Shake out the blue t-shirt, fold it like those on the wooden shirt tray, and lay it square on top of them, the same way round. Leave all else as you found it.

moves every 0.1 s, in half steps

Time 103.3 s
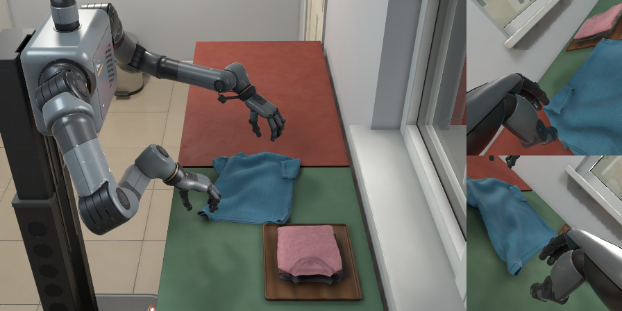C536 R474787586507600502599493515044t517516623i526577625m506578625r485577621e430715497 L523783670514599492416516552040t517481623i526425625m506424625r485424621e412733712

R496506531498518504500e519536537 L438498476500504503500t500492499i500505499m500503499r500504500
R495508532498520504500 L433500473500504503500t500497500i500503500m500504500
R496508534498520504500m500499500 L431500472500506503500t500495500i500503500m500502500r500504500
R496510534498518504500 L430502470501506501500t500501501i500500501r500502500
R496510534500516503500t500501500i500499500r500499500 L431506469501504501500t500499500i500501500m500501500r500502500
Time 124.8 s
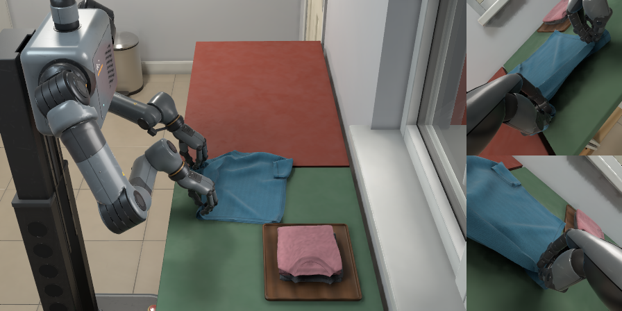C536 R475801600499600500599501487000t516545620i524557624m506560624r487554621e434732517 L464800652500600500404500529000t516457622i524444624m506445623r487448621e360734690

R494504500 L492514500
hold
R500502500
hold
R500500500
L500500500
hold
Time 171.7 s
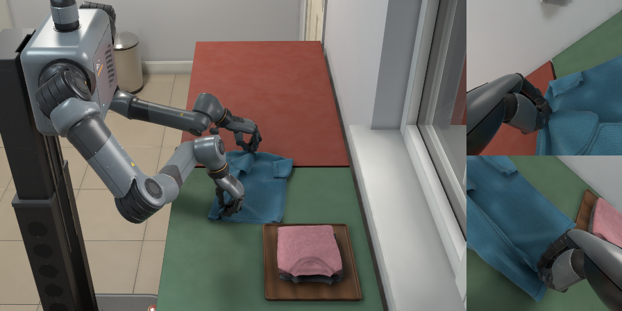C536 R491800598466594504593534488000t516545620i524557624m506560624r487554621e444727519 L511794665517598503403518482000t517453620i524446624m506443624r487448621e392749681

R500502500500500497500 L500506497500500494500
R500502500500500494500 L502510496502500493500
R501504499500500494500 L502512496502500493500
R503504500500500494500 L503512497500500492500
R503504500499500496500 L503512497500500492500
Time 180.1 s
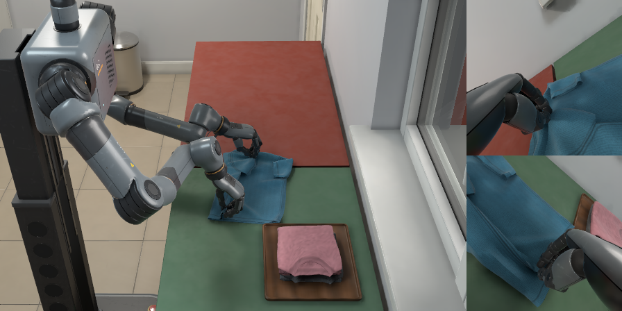C536 R492801598472596503595528488000t516544621i524557624m506559624r487556621e443728520 L512798664527596505405528483000t517454621i524445624m506444624r487446621e389750677

Rt500487503i500505500m500503500 Lt500514503i501494501m500495501r499493500
Rt501486503i501506501 Lt500515503m500495501r499494500
Rt500494501i500503501 Lt500507502
R500500500500500497500t500496500i500503500m500503500r500503500 Lt500504500i500496500m500497500r500495500
R501500499499500493500t499500500i500501500m500501500r500502500e502496496 L501500501500500503500t500499500i500499500m500499500r500499500
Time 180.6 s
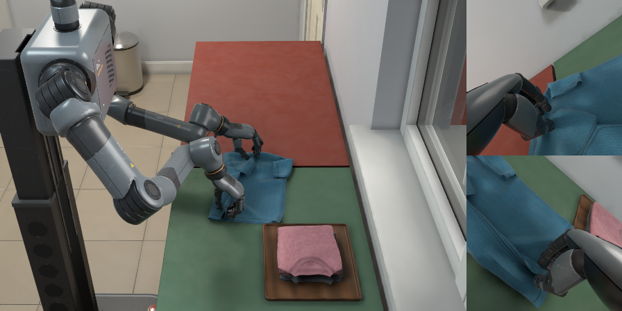C536 R492801598474596503596526488017t517530624i525563625m506563624r486563621e443728520 L512798664527596505405527483014t517469624i525438625m506438625r486438621e389750677

R504500499499500490500t500496500i500504500m500504500r500505500 L504500502t500504500i500495500m500496500r500495500
R507500499499500490500t500498500i500501500m500502500r500502500 L506500500500500503500t500501500i500499500m500499500r500499500
R507502499500500492500t500495500i500505500m500506500r500505500 L506500500t500506500i501494500m500495500r499494500
R508500500500500492500t500499500i500501500m500501500r500501500 L508500500499500501500t500501500i500499500m500500499r500499500
R508500500499500490500t500494500i501506500m500506500r499506500 L510500502499500501500t500506500i501494500m500495500r500495500
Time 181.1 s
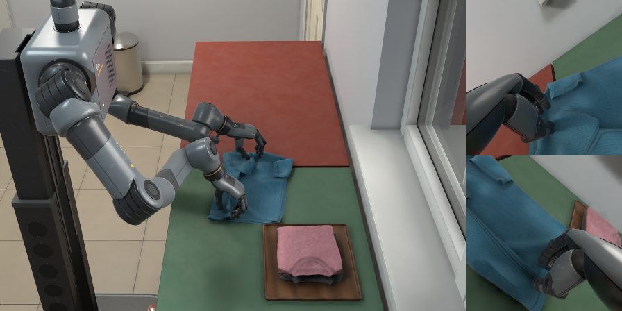C536 R494801598482598502598518488025t517526624i525568625m506568624r486568621e443727519 L514798664525597504405525483022t517473624i525434625m506434624r486433621e392750678

R508500500499500490500t500499500i500501500m500501500r500501500 L510498502500500503500t500501500i500499500m500499500r500499500
R508492500500500492500t500495500i500505500m500505500r500505500 L507492502498502504500t500505500i501495500m500494501r500495500
R510482499499500493500t500499500i500501500m500501500r500501500 L507484502498504504500t500501500i500500499m500499500r500499500
R511474500499500493500t500495500i500505500m500504500r500504500 L508474500500506506500t500505500i500496500m500495500r500496500
R511470500499500493500t500499500i500501500m500501500r500501500 L510470499500508506500t500501500i500499500m500500499r500499500
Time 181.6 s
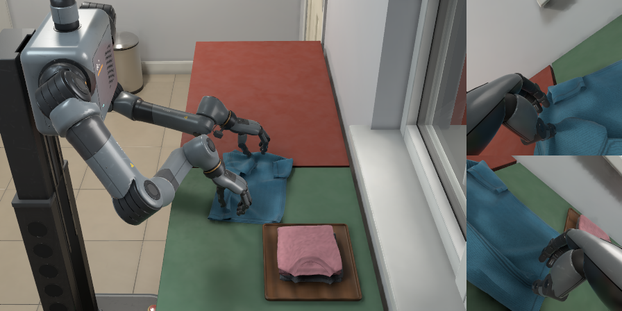C536 R497797598490599501599510488035t517521624i526573625m506573624r485573621e443727519 L516794664521598503403521486032t517477624i526429625m506429625r485429621e395750681

R513472499500500494500t500496500i500503500m500503500r500503500 L513472499500508503500t500503500i500496500m500497500r500497500
R516476499500500494500t500499500i500501500m500501500r500501500 L514476500500508503500t500501500i500499500m500499500r500499500
R518478499499500496500t500497500i500502500m500502500r500502500 L517478500500508503500t500502500i500498500m500497500r500498500
R520478500499500496500t500499500 L518480499500508503500m500499500r500499500
R524480502499500496500t500498500i500502500m500502500r500502500e514488503 L520482500500508503500i500499500m500499500r500499500
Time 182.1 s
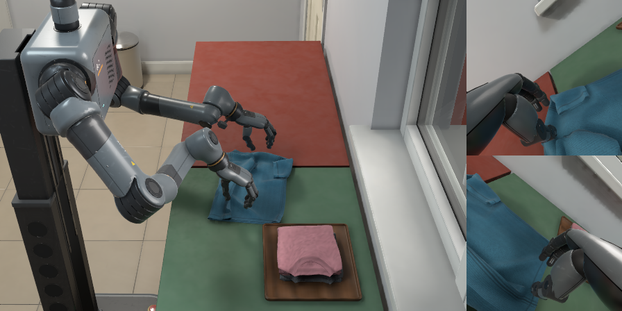C536 R502790598495600501599505488040t516519624i526575625m506575624r485575621e445726518 L520788664519598502402519493036t517480624i526427625m506427624r485426621e401749686

R524484502499500496500i500501500e514488503 L523484501500508503500t500501500
R516490502500500497500 L516490502
L506496500
R501498499 L499498499499500501500
L499498499
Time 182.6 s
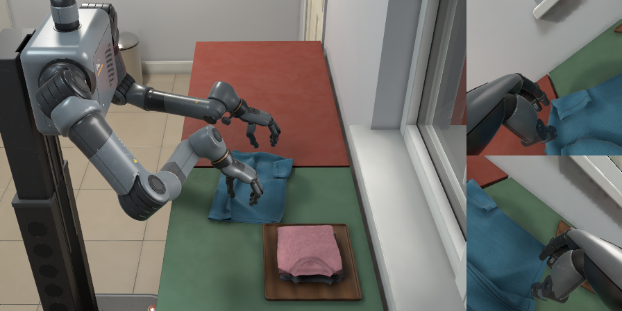C536 R505789598496600500599504488042t516518624i526576625m506576624r485576621e447724519 L523786664517599500402517496037t517480624i526426625m506427624r485426621e405748688

hold
hold
hold
R506500500 L497508500
R514498500500502497500 L494516500
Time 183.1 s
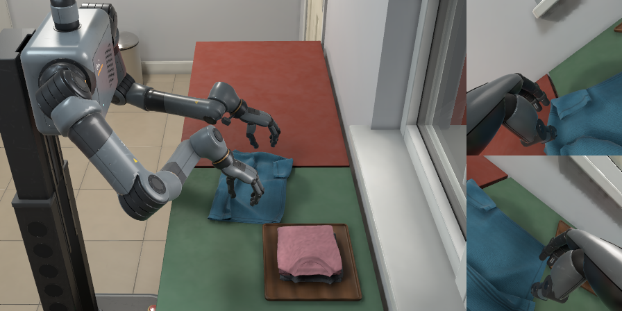C536 R506789598497600500599504487042t516518624i526576625m506576624r485576621e447724519 L523787664517599500402517496037t517480624i526426625m506426624r485426621e405748688

R523496501 L493522498
R528498501500502497500 L493526498
R533500499 L494528500
R534500501499502496500 L497528500
R534500501 L499528499
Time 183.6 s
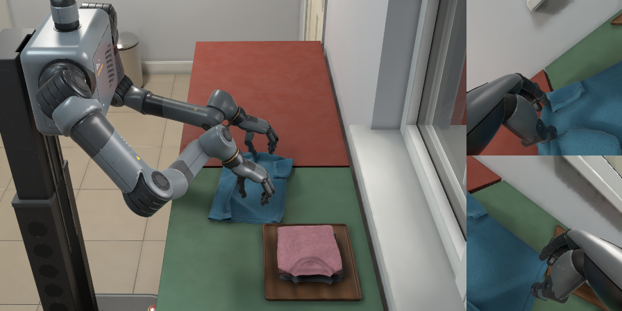C536 R514788598499600500599501486042t516518624i526576625m506576624r485576621e449724522 L521795664517599500402517496037t517480624i526426625m506426624r485426621e403748686

R532500502500502497500 L499528499
R531502501500504497500e512496513 L500526500
R528504501500504497500e514496514 L501524501
R525504501500504497500 L503518500
R523504501500504497500 L506512500
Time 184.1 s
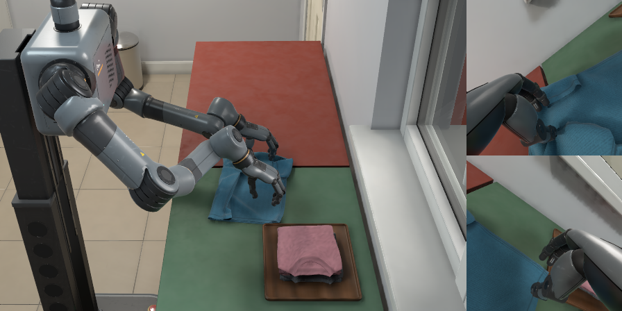C536 R522789598501600500598498482042t516518624i526576625m506576624r485576621e452723525 L522801664517599500402517496037t517480624i526426625m506426624r485426621e403749685

R520506500 L507506499
R517506500500502497500 L508504500
R513506499 L508502500
R508504500499502499500 L506500500
R506502500 L503500500
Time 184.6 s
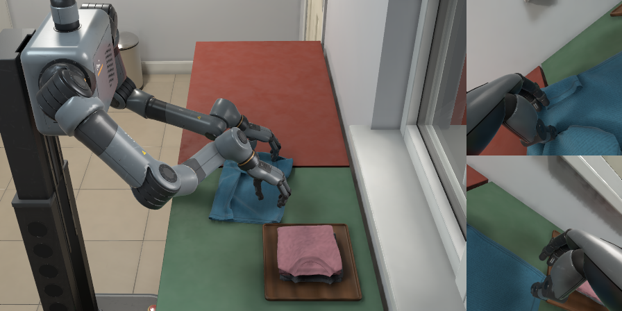C536 R526791598503600499598497480042t516518624i526576625m506576624r485576621e453724528 L524802664517599500402517496037t517480624i526426625m506426624r485426621e405749684

hold
hold
hold
R501502499 L504488499501502501500
R506506500 L507474499500504503500
R508510500 L514468500500506506500e525490526
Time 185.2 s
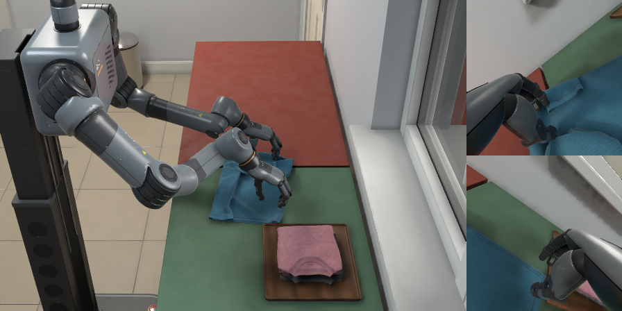C536 R527791598503600499598497480042t516518624i526576625m506576624r485576621e453724529 L525799663516599500401516497037t517480624i526426625m506426624r485426621e407749685

R511510500 L523472501501508510500
R510510502500500497500 L537478501501510513500
R510510502500502497500 L548482498501512516500
R508510500 L554486496500512517500
R510510499500502497500 L554492496500512517500
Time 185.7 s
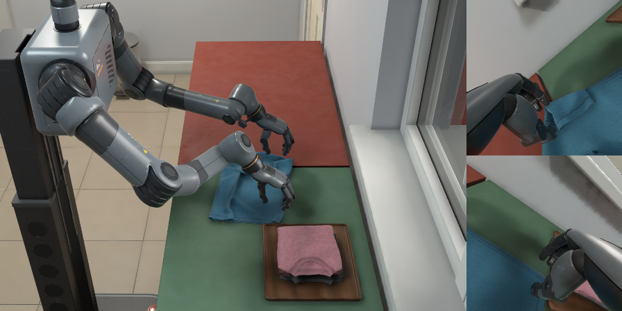C536 R530794598504600499598496480042t516518624i526576625m506576624r485576621e454724531 L535794663504600500400504506037t517480624i526426625m506426624r485426621e423744690

R508510500500504497500 L550502497501512516500
R506512500 L542510498503512514500
R504510502500502500500 L534514498501510510500
R503508500 L523514498501506507500
L513508499501504504500
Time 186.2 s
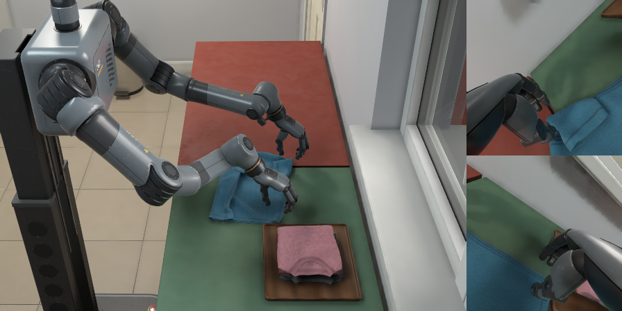C536 R531797598505600499597495477042t516518624i526576625m506576624r485576621e454725533 L545796662492600501402492516037t517480624i526426625m506426624r485426621e438738687

L504502499
R500500500
hold
hold
R500506500500500503500 L499506499500498500500
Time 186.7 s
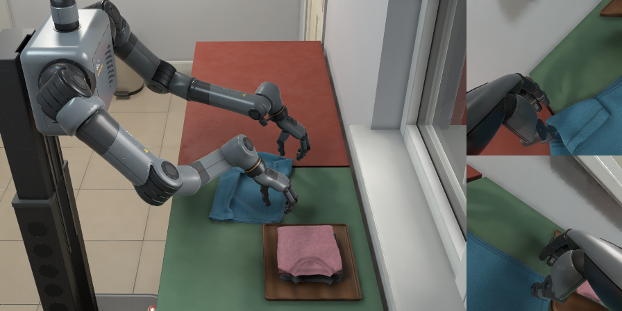C536 R532797598505600499597495477042t516518624i526576625m506576624r485576621e454726534 L545797662491600502402491517037t517480624i526426625m506426624r485426621e439738687

R503512500501500504500 L497512494499494501500t500502500i500498500m500498500r500498500
R504516502503498506500 L497516491500494503500
R504520502501498507500 L499518493500494503500m500498500
R504522499e505498511 L499520496501494501500
R504522499 L500520497
